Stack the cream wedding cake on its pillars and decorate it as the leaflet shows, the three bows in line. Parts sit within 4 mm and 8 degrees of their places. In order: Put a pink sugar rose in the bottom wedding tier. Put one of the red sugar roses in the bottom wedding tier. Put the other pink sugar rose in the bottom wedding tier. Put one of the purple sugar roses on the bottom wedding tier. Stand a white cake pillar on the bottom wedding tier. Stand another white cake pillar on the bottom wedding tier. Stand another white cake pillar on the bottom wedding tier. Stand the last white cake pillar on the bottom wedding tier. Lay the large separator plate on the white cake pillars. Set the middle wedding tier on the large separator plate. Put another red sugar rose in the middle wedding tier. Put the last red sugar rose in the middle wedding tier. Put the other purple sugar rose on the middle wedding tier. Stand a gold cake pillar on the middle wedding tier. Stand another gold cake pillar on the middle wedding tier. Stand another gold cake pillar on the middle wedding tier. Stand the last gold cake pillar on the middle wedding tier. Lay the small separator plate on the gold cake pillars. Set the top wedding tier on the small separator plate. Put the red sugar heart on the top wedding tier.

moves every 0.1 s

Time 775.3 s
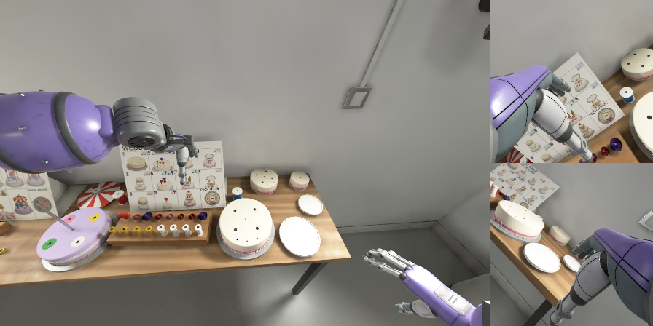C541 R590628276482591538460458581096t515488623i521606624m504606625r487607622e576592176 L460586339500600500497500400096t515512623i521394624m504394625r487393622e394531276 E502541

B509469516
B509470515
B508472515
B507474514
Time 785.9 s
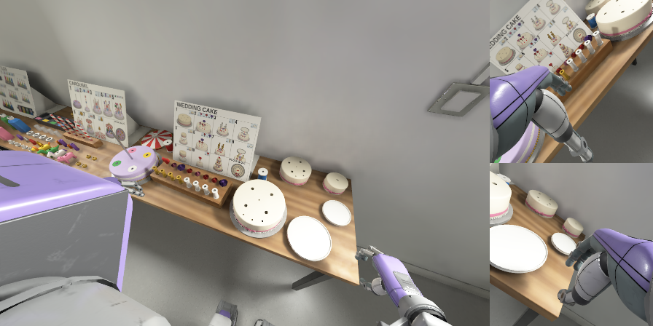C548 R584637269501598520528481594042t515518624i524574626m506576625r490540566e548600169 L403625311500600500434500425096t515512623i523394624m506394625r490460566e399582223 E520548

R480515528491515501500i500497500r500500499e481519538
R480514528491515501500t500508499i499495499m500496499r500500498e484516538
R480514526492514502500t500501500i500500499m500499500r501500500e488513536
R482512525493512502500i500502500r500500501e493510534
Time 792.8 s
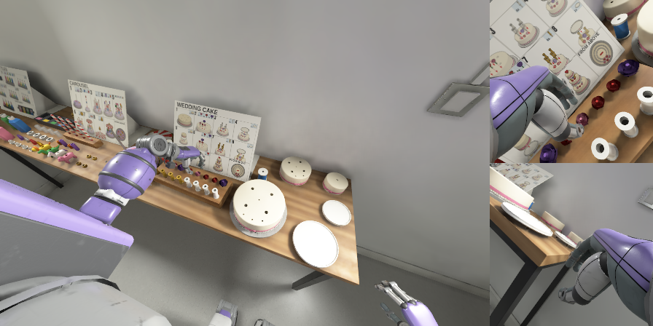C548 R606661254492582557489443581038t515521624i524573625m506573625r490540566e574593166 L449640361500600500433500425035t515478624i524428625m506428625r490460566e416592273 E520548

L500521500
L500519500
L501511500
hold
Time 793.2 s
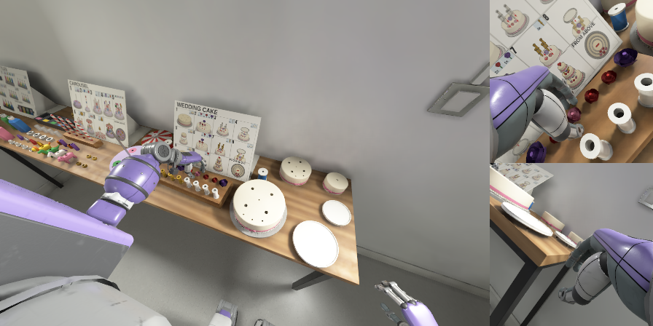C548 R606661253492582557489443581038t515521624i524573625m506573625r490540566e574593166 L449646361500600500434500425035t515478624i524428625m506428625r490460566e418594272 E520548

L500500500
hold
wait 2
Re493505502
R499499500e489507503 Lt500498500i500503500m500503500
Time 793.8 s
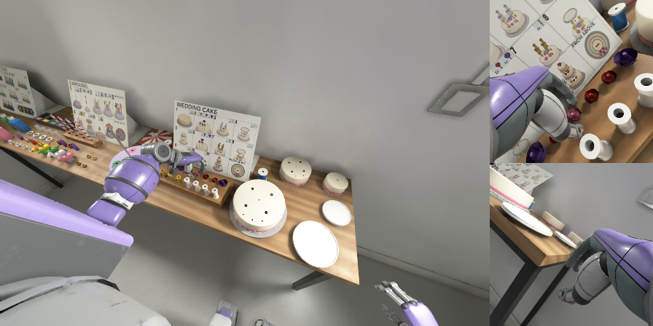C548 R606661253492582557489443581038t515521624i524573625m506573625r490540566e573593166 L449646360500600500434500425035t515478624i524428625m506428625r490460566e417594272 E520548

R497498502e491505502 Lt500495500i500505500m500505500
R496496505498499499500e496501500 Li500505500m500505500
R493495508497497498500 Lt500496500i500505500m500505500
R491492511496496498500 Lt500496500i500505500m500505500
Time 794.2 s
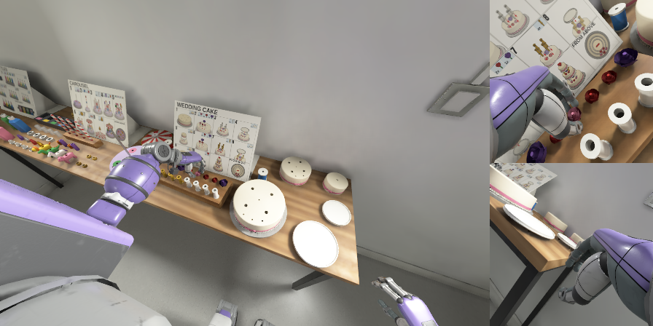C548 R604659256492584554486445583038t515521624i524573625m506573625r490540566e571594167 L449646361500600500434500425023t515473624i524435625m506435625r490460566e418594272 E520548

R488490515495495498500 Lt500496500i500505500m500505500
R486488517494495498500 Lt500501500i500501500m500505500
R485487518494494498500 Lt500498499i500502499m500501499
R484486519494494497500 Lt500493498i499503499m500501499r500500498
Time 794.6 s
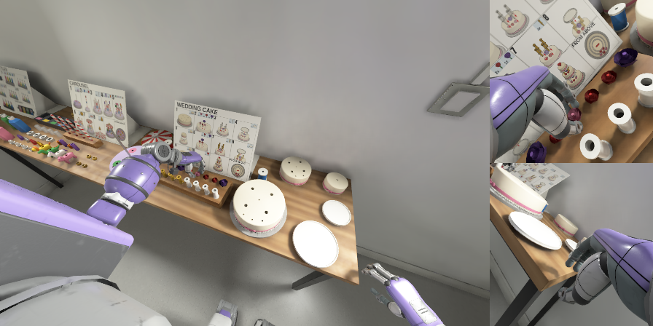C548 R597654263491589545477454586038t515521624i524573625m506573625r490540566e577590165 L449646361500600500434500425021t515473624i524437625m506438625r490460566e418594272 E520548

R484486520494494497500 Lt501490498i499504499m500502499r500500497
R483486520494494498500e536481507 Lm500503499r500500497
R483486520494494498500e539479512 Li500505499r500500497
R484487519494493497500e539479517 L500498500m500504498r500500497
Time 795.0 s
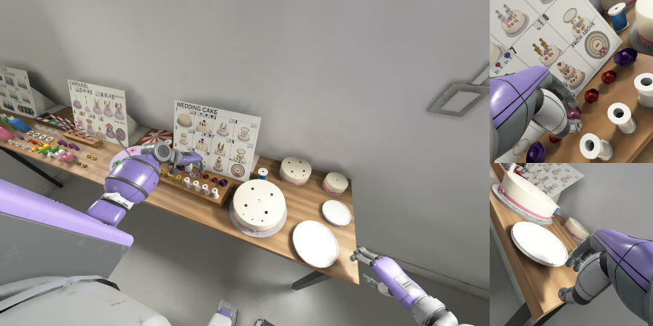C548 R590648272491593536467463587038t515521624i524573625m506573625r490540566e592582168 L449646361500600500434500425019t515471624i524437626m506437625r490460562e418594272 E520548

R484486520494493497500 L500491500t500493498r500500497
R483486519494494498500 L500482500t500492498r500500497
R483485519494494498500 L500470500r500499497
R483486519493494498500 L502465497r500499497
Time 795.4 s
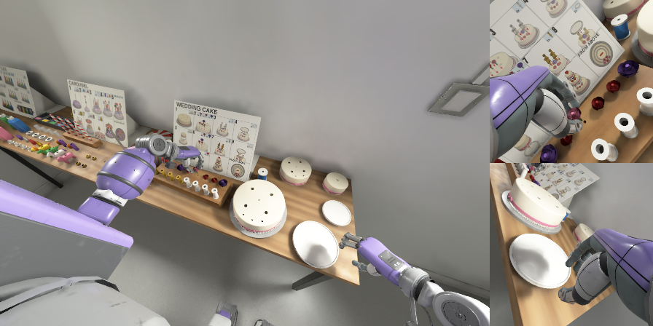C548 R583642279492596526457474586038t515521624i524573625m506573625r490540566e606575178 L449636360500600500434500425019t515471624i524437626m506438625r490459558e415592272 E520548

R484487519494494498500 L508462492t501491498i499505498
R484486519494494497500 L516462485t501490498m500504499r500499498e495497497
R484487519494494497500 L524473477t501489497i499506498
R484487519494494498500 L531485470r500498499
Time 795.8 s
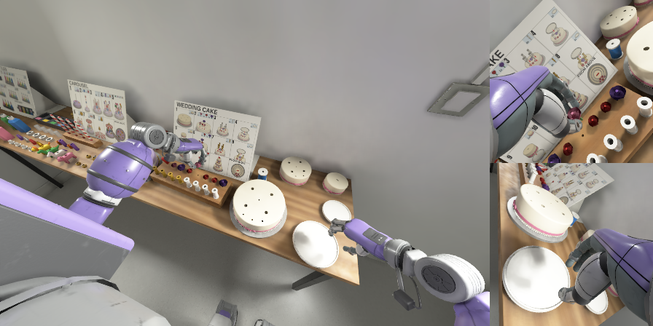C548 R575636288494599516448484584038t515521624i524573625m506573625r490540566e606581188 L458622352500600500434500425018t515470624i524437625m506437625r490458556e412591270 E520548

R483487519493494498500 L535496467m500505498
R484486519494494497500 L535503467
R484486519494494497500 L536507466
R485488517494495498500 L534507467
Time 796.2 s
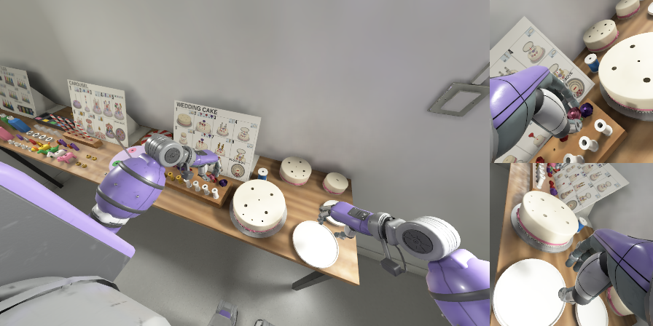C548 R568630296498600505440494580038t515521624i524573625m506573625r490540566e605586202 L473623337500600500434500425018t515470624i524437625m506438625r490457556e415596263 E520548

R488490514495496498500 L535507467499501500500e516514484
R490492512496496498500 L536508466e519515483
R493495508 L535508466
R495497505499499500500 L535508466
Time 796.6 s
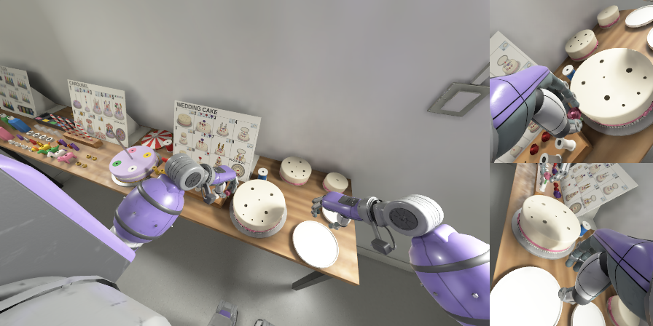C548 R565628300500600501437499577038t515521624i524573625m506573625r490540566e604588212 L489627322500600500433499426018t515470624i524437625m506438625r490457556e423602256 E520548

R498498502499499500500 L534508468
L530510471
L522511479
L513510487
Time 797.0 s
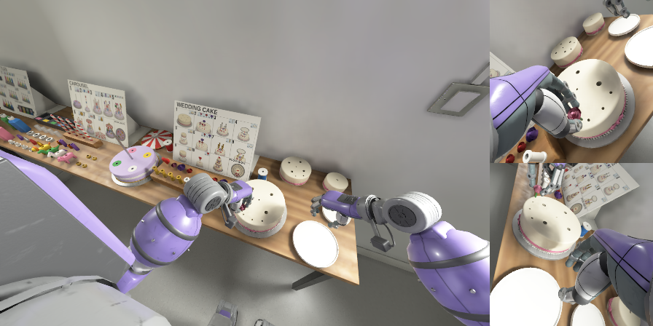C548 R564627300500600500436500577038t515521624i524573625m506573625r490540566e603588214 L500631311500600500433499426018t515470624i524437625m506438625r490457556e430606249 E520548

L505506494
hold
hold
hold
L500503501501500499500
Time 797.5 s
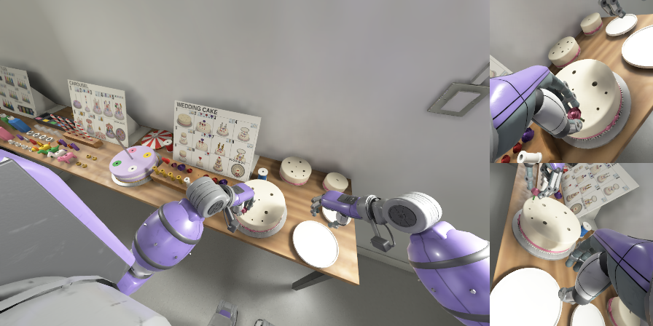C548 R564627300500600500436500577038t515521624i524573625m506573625r490540566e603588214 L501632310500600499433499426018t515470624i524437625m506438625r490457556e431607247 E520548

L500506501
L499507500
L500506500
L500507500
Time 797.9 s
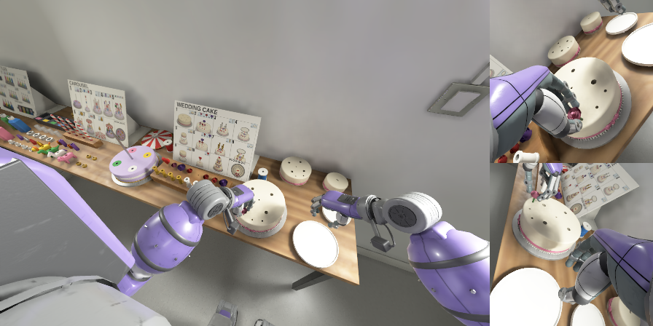C548 R564627300500600500436500577038t515521624i524573625m506573625r490540566e603588214 L501635311501600500433501426018t515470624i524437625m506438625r490457556e430606246 E520548

L500508500
L500508500
L500508500
L500506500
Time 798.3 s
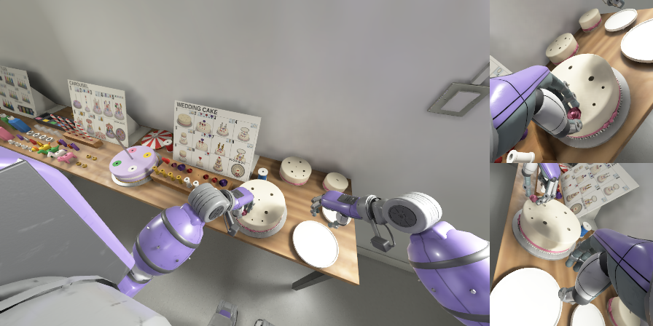C548 R564627300500600500436500577038t515521624i524573625m506573625r490540566e604588214 L501638311501600500433501426018t515470624i524437625m506438625r490457556e430606245 E520548

L500504500t502490497
hold
hold
Lt501492498i499504499m500503499
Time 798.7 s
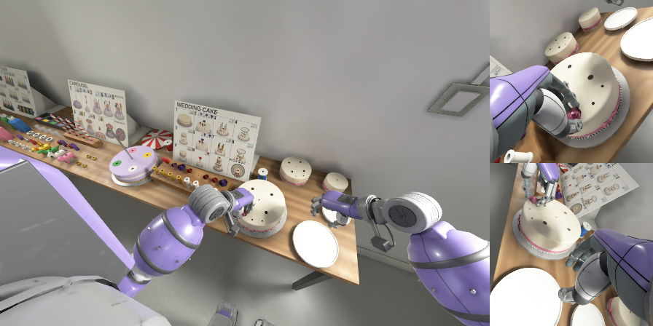C548 R564627300500600500436500577038t515521624i524573625m506573625r490540566e603588214 L501639311501600500433501426018t516470624i524437625m506438625r490457556e430606245 E520548

Lt500497500i500502500m500501500
Lt500501500i500499500m500499500
Lt500501500i500499500m500499500
Lt500502500i500498500m500498500
Lt500502500i500498500m500497500
Lt500505500i500493500m500493500r500501502
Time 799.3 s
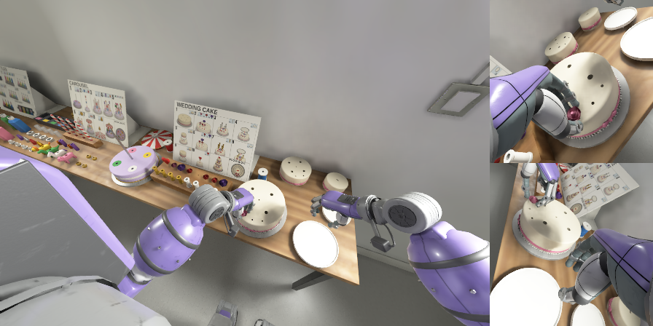C548 R564627300500600500436500577038t515521624i524573625m506573625r490540566e603588214 L501639311501600500433501426023t516473624i524435625m506435625r490457556e430606245 E520548

Lt500505500i499491500m500493500r500501505
Li499492500r500501505
Lt499502500i499495500r500501505
L500498500i500499500r500501505
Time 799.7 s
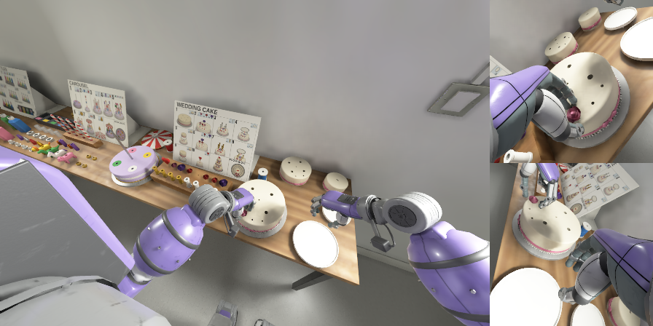C548 R564627300500600500436500577038t515521624i524573625m506573625r490540566e603588214 L501639311501600500433501426036t516478624i523426625m507428625r490458561e430606245 E520548

L500490500r500501504
L500479501i500502500r500501503
L499467502i500502500
L497459504
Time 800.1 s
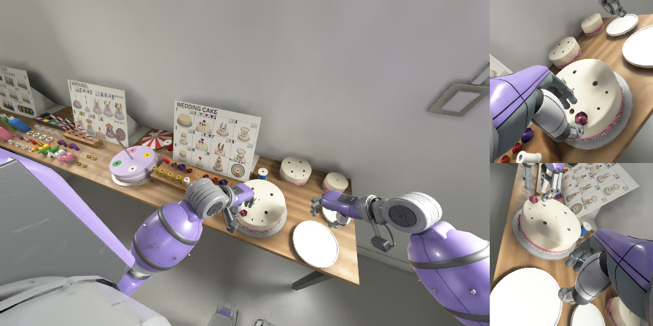C548 R564627300500600500436500577038t515521624i524573625m506573625r490540566e603588214 L501631311501600501433501426036t515478624i523427625m507428625r490460566e430606248 E520548

L491460512
L485467520
L477482530e493493523
L472500536
